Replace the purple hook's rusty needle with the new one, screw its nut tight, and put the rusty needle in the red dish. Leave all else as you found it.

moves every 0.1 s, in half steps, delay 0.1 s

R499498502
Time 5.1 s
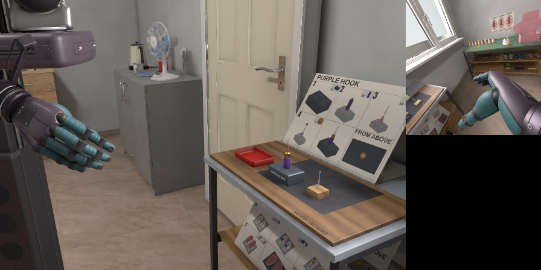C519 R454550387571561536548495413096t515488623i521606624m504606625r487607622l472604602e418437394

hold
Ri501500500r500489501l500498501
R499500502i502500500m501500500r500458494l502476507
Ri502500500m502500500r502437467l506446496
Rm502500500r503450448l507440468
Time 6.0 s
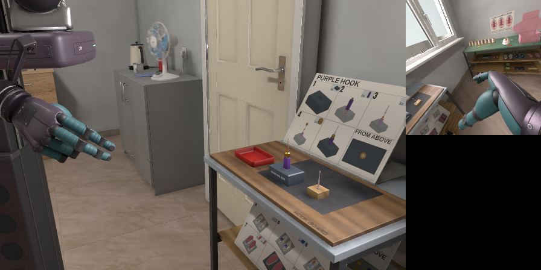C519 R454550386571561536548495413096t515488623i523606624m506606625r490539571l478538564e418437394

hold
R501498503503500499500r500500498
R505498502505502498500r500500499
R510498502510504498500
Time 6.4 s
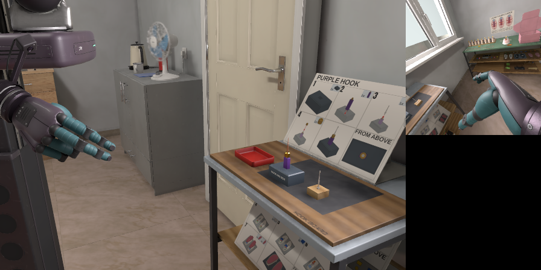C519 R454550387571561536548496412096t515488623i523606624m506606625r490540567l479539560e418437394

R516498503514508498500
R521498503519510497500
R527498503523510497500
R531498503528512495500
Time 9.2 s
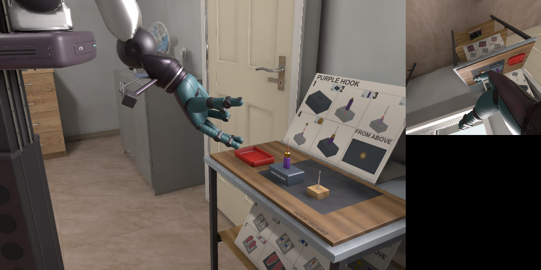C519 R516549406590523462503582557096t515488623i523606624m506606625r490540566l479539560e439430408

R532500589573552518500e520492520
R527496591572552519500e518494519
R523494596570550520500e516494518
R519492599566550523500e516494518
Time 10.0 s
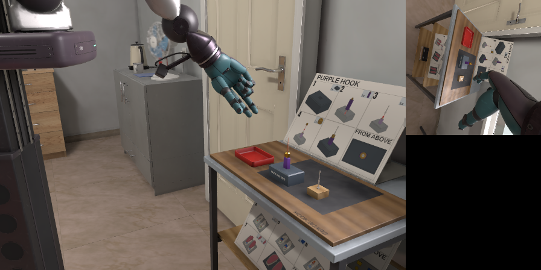C519 R523550437551575458537525589096t515488623i523606624m506606625r490540566l479539560e445427414

R501480595549542527500e512496516
R499478590546538525500e511496514
R497478584541536525500
R495478579538532524500
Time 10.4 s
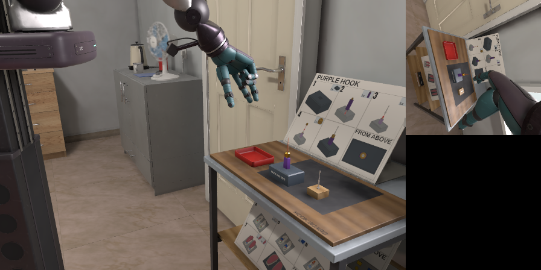C519 R523547453530591472555508583096t515488623i523606624m506606625r490540566l479539560e448426417

R493480574533530524500
R492480567530528522500
R493480560526526520500e506500507
R494480552523522517500e504504502
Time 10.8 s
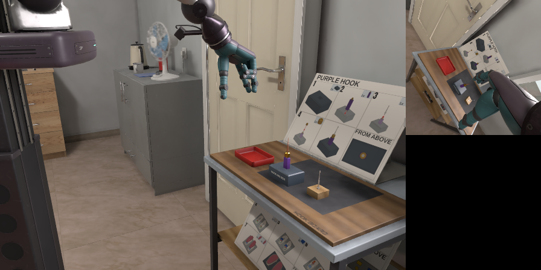C519 R522544465513598486569501573096t515488623i523606624m506606625r490540566l479539560e449425420

R494482543519518515500e504504502
R494486537516516514500e504502502
R495488531513512510500e505500504
R496490523509510509500
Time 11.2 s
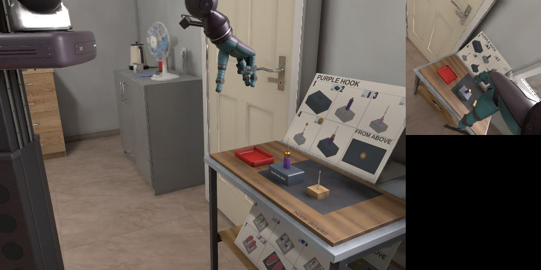C519 R521542474502600497577500564096t515488623i523606624m506606625r490540566l479539560e450425421

R496494514506506505500
hold
hold
hold
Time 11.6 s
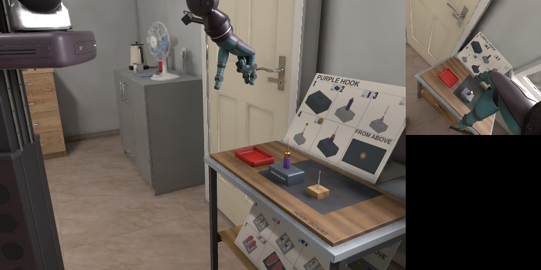C519 R520541476500600500578500562096t515488623i523606624m506606625r490540566l479539560e450425422

hold
hold
hold
R496498500
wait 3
R498498499
B507500500
B519500500
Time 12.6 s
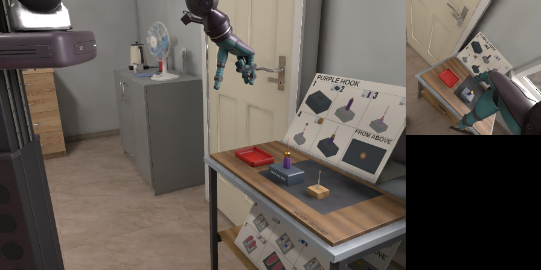C519 R520541476500600500578500562096t515488623i523606624m506606625r490540566l479539560e451425422

B533501500
B544501500
B551501500
B553501500
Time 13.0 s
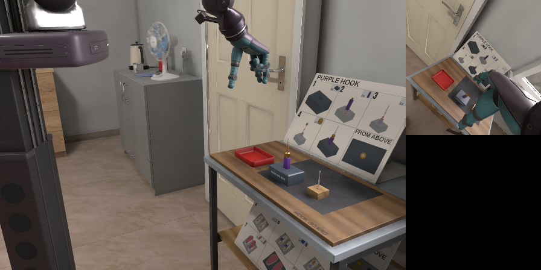C519 R536541476500600500578500562096t515488623i523606624m506606625r490540566l479539560e469425423

B550501500
B543501500
B531501500
B517500500
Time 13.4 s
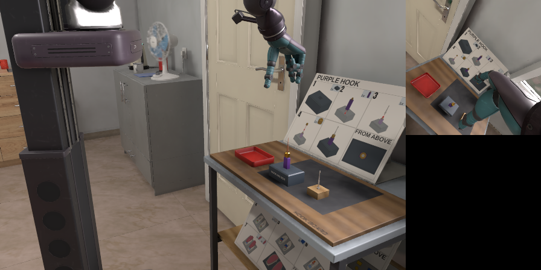C519 R555541478500600500578500562096t515488623i523606624m506606625r490540566l479539560e485425424

hold
hold
hold
hold
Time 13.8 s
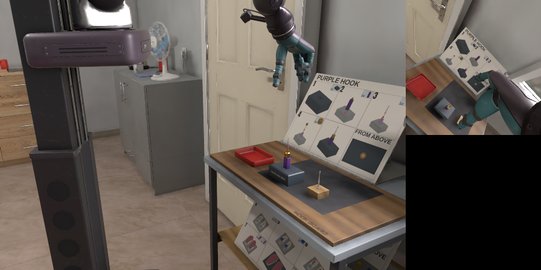C519 R558540478500600500578500562096t515488623i523606624m506606625r490540566l479539560e489425424

hold
hold
hold
hold
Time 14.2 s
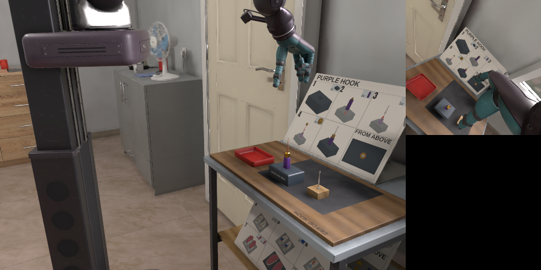C519 R559541478500600500578500562096t515488623i523606624m506606625r490540566l479539560e489425424

R498502499
R498514499e502516501
R497530501e502532501
R497548501e502548501
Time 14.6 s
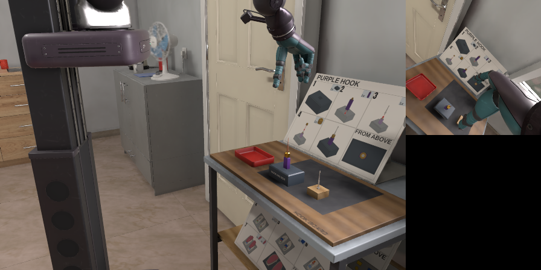C519 R559542478500600500578500562096t515488623i523606624m506606625r490540566l479539560e489427424

R497560501e506560501
R498562499e506562501
R498560499e504560500
R497556501e502556501
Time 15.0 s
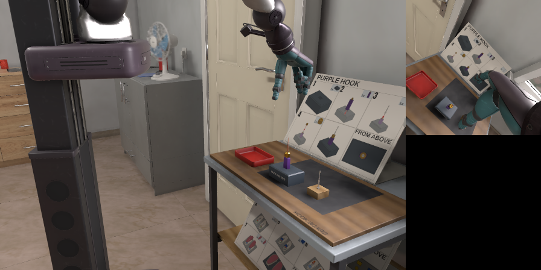C519 R559552478500600500578500562096t515488623i523606624m506606625r490540566l479539560e490437424

R497554501e502556501
R497552501e500554500
R498546499e498552499
R498532499e494542499
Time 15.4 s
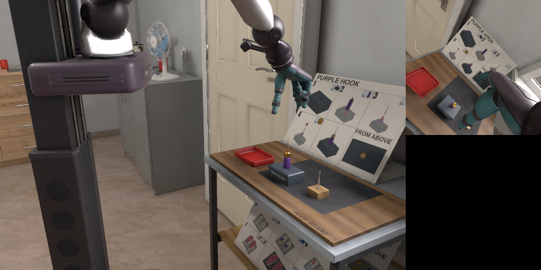C519 R559560478500600500578500562096t515488623i523606624m506606625r490540566l479539560e490444424

Re494524499
R497506501
hold
hold
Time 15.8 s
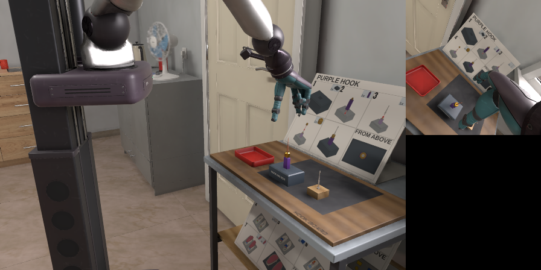C519 R559564478500600500578500562096t515488623i523606624m506606625r490540566l479539560e489449424

hold
hold
R499510497t500503501i500496501m500496500
R501524494t500512501i500485501m500488500
